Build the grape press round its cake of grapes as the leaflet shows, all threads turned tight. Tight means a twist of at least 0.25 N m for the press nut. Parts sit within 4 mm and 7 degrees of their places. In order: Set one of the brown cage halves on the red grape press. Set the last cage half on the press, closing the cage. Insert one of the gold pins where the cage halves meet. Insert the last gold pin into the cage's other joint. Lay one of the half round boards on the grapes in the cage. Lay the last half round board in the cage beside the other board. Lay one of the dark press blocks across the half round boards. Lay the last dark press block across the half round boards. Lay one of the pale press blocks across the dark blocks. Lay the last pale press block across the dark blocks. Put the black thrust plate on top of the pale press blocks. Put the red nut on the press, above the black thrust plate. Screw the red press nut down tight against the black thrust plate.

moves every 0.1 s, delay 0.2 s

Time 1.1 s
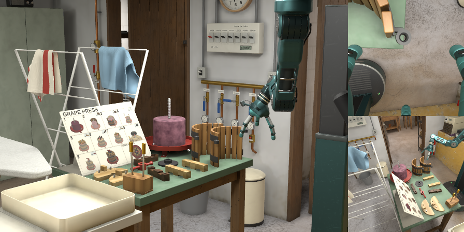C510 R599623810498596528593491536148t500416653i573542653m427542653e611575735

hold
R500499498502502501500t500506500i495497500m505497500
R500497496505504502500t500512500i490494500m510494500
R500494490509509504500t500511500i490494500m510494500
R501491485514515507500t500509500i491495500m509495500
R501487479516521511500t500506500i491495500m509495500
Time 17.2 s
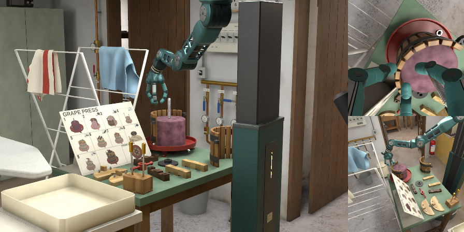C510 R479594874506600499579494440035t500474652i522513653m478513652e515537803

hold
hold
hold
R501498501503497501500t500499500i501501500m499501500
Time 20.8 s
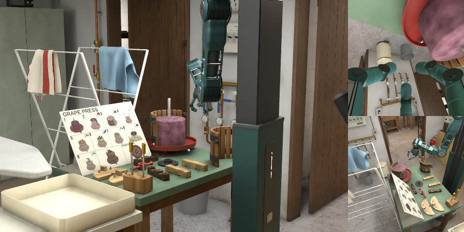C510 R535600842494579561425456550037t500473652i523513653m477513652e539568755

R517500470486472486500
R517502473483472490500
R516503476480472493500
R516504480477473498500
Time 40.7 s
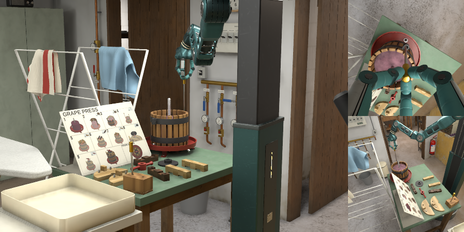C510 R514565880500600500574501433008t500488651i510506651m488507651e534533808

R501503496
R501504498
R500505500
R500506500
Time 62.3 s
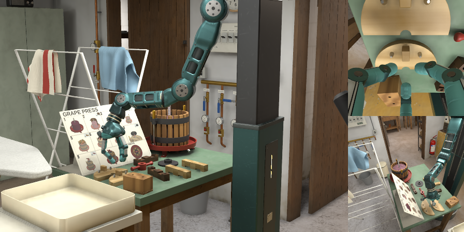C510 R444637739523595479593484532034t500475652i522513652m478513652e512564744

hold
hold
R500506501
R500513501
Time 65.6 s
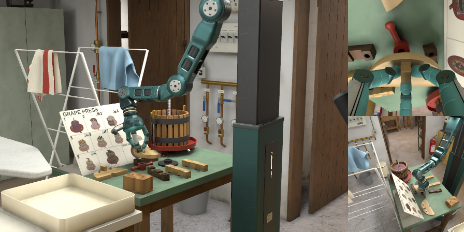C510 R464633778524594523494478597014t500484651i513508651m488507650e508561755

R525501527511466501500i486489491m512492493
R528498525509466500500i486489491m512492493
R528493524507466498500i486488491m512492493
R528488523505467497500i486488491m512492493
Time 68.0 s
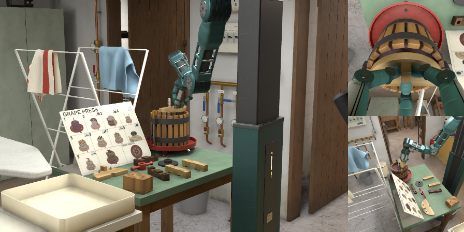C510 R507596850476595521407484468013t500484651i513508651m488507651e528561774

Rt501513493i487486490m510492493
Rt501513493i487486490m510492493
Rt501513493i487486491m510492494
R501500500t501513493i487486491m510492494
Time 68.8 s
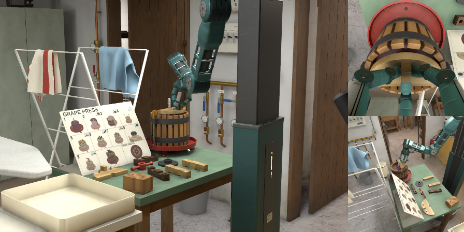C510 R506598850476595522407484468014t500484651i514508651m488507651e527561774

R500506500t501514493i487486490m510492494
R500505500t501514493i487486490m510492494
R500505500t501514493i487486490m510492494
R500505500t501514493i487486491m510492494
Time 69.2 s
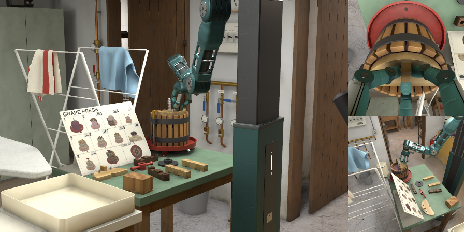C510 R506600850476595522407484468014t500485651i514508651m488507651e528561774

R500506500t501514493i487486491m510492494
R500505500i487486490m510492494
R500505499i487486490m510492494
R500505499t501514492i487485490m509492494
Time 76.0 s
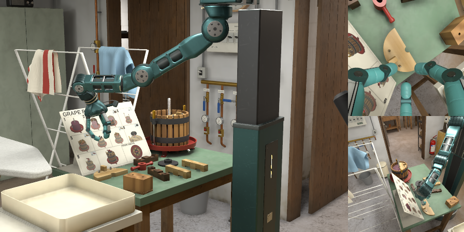C510 R426616756528594480476486404033t500475652i522513652m479512652e470550745

R500522500e500522500
R500521500e500522500
R500521500e500522500
R500521500e500522500
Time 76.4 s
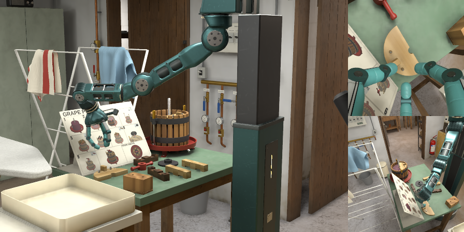C510 R426625756528594480475486404033t500475652i522513652m479512652e470559745

R500522500e500522500
R500521500e500522500
R500519500e501523500
R500513500e501522500
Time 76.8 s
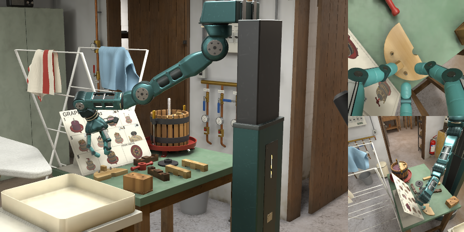C510 R426634756528594480475486404033t500475652i522513652m479512652e470568745

R500507500
hold
hold
hold
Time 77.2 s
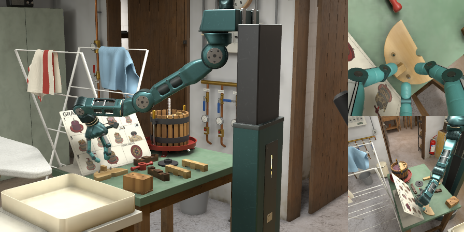C510 R426639756528594480475486404033t500475652i522513652m479512652e471576745

hold
R500506500500500502500
R501512500500500504500
R502520500501499505500
R501524500501500505500t500502500i498499500m502499500
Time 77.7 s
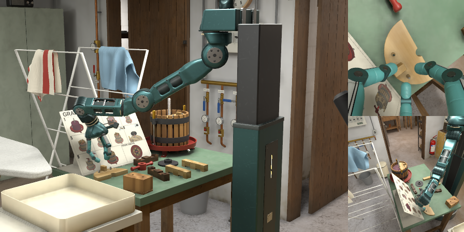C510 R425640756527594480476486404033t500475652i522513652m479512652e471576745

R500521499t500507500i493496500m507496500
R500514500500500501500t500511500i490494500m510494500
Rt500502500i497498499m503498499
R500502500t500507498i491495496m509495496
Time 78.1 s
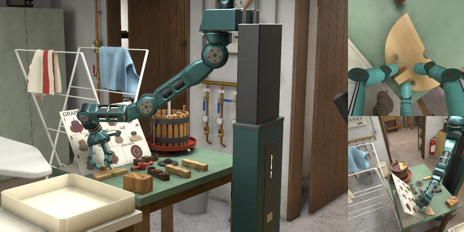C510 R426648756522596480477486404028t500477652i520511652m481511652e474580744

Rt500511494i486492491m515491491
Rt500514493i483490490m518489489
hold
Rt500512494m517490490
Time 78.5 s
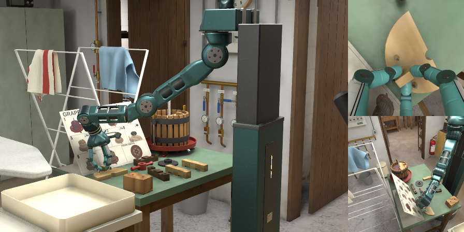C510 R426649756522596481477486404016t500484651i514508651m486508652e474580744

hold
R500496500
R500490501
R499478504500498499500
R499468509500494499500
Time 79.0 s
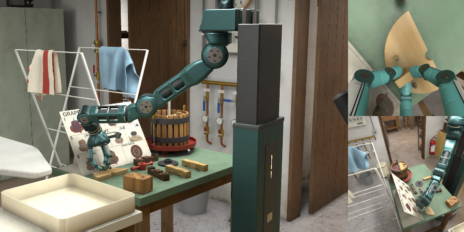C510 R426649756521596481477486404014t500484651i513507651m486508651e474580744

R500461520500487499500
R503460531500481499500i486492492
R507460539501478499500
R510461542502478499500
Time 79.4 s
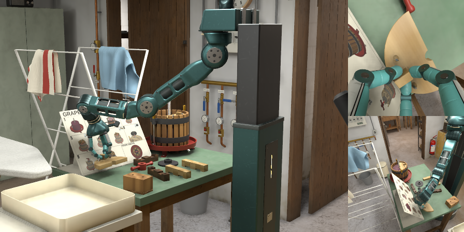C510 R426636761525596484489486402014t500484651i512507651m486508651e475581745

R513461543503481499500
R514459544503483500500
R515459545503486499500
R515459546503489499500
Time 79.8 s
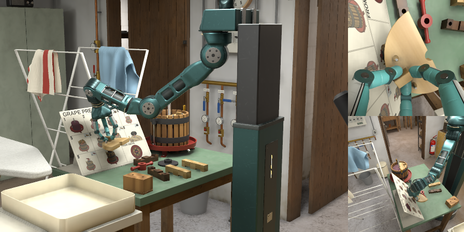C510 R430620779528596494517489402014t500484651i512507651m486508651e477583751

R515460548503493498500
R516460549503495498500m516489490
R516461550503498498500m516489490
R517462551502501499500m516489490
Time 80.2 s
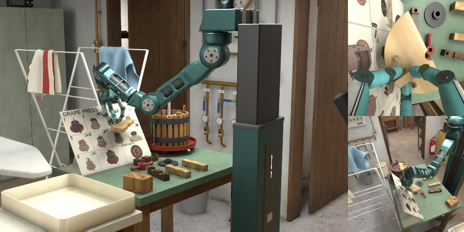C510 R436603798530595502530492405014t500484651i512507651m486508651e478581760

R519464552500505499500m516489490
R521467553499508500500m516489490
R524472554497512501500m516489490
R528477554495514502500m516488490
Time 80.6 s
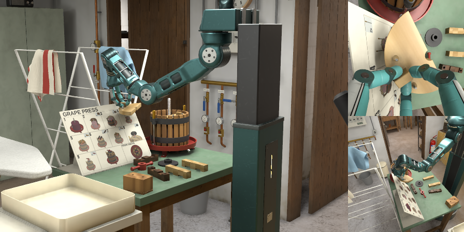C510 R443588819531595502527493404014t500484651i512507651m486508651e477572773

R532485553495516503500m516488490
R535493553496516503500m516488490
R535502553497515502500m516488490
R534508553499513501500m516488490
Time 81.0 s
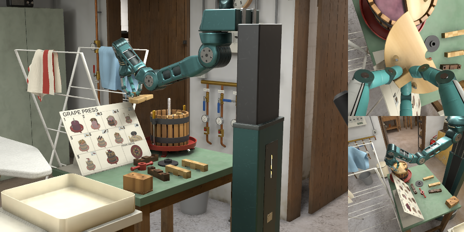C510 R455580841528596490507487401014t500484651i512507651m486508651e481559790

R533513552501512501500m516488490
R534516550502511502500m516488490
R535520541501510501500m516488490
R534524529501509500500i487493493m516488490
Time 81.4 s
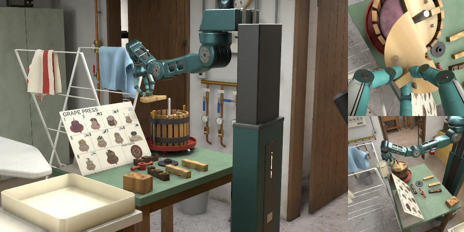C510 R469584862523596483489485402014t500484651i512507651m486508651e490549803

R528525513500507499500m516488490
R520523500500504499500m516488490
R510516494m516488490
R505509494t499512494m516487490
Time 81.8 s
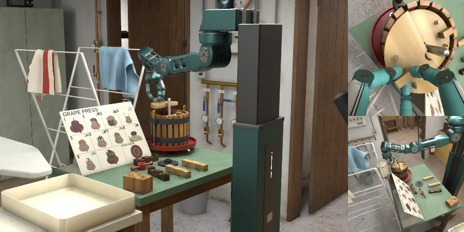C510 R482594872521596480477485404014t500484651i513507651m486508651e499546810

R502503497t499512494m516487490
Rt499512494m516487490
Rt499512494m516487490
Rt499512494m516487490
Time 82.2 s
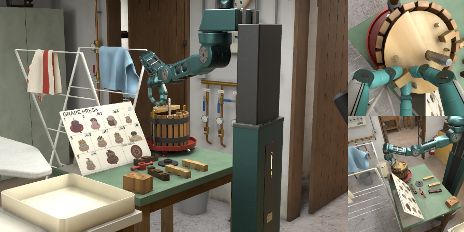C510 R484597870521596481477486404014t500484651i513507651m487508651e501554809

Rm516487489
R499500500m515487489
R499501501m515487489
R500502501t499513494m515487490
R500503500t499513494m515487490
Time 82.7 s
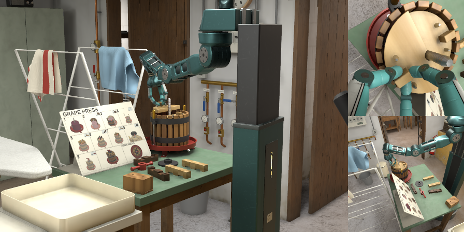C510 R484598870521596480477485404014t500484651i513507651m487508651e501554809

R500505500t499513494m515487490
R500506500t499513493m515487489
R500506499t499513493m515487489
R501505499t499513493m515487489
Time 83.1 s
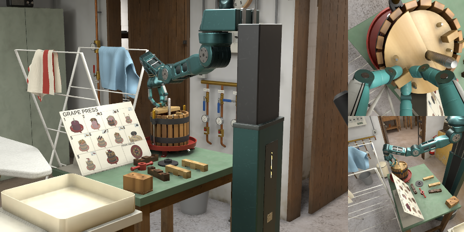C510 R484599871521596480477485404014t500484651i513507651m487508651e501554809

R501505499t499513494m515487490
R501505500t499513494m515486490
R500505500t499513493m515486489
R500505500t499513493m515486489
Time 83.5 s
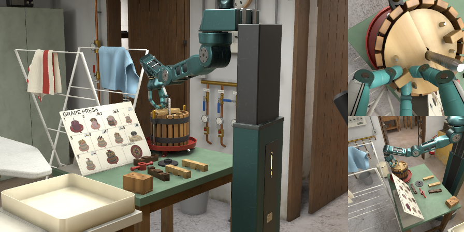C510 R484602870521596480477485404014t500484651i513507651m487508651e501555809

R500505499t499513493m515486489
R500505499t499513493m515486489
R500505500t499513493m515486489
R500505500t499513493m515486489
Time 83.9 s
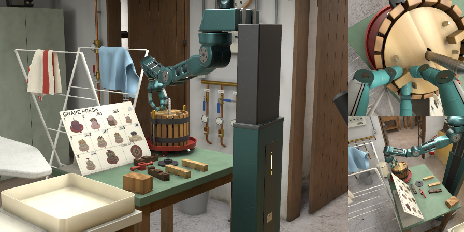C510 R484604870521596480477485404014t500484651i513507651m487508651e501556808

R500505500t499513493m516486489
R500506499t499510495i491495495m512489492
Rt500503499i497498499m504496498
R500501500t500499500i501500500m499500500
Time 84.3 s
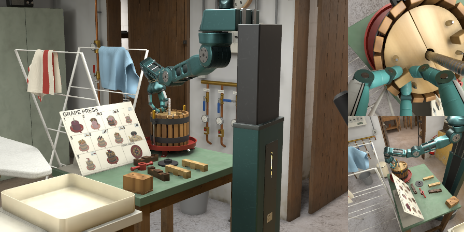C510 R484606870521596480477485404014t500484651i513507651m487508651e501557808

Rt500499500
Rt500498500i501501500m499501500
hold
hold
Rt500499500
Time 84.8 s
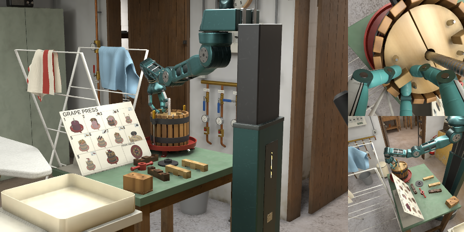C510 R484607870521596481477486404018t500482651i515508652m485509652e501557808

hold
Rt500499500m499501500
hold
R500500500
R500497500
R500492500e500491500
R500485500e500484500
R500479500i502501500m499501500e500477500
R500475499t500498501i503502501m499501501e499476500
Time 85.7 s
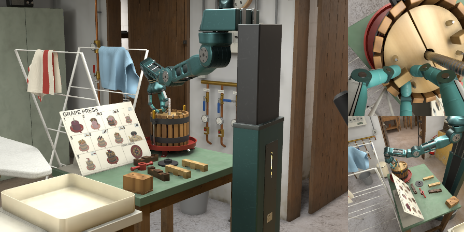C510 R484606870522596480477485404020t500481651i515508652m484509652e501556808

R500470500e499474500
R500471500t500498501i502501501m499501501e499475500
R500473500e499475500
R500476500i501501500e500476500
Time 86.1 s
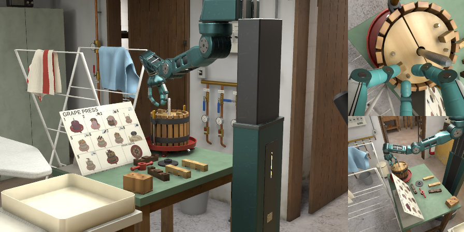C510 R484595870521596480477485404023t500480652i517510652m482510652e501546808

R500477500e500477500
R500478500e500477500
R500477500e500477500
R500478500e500477500
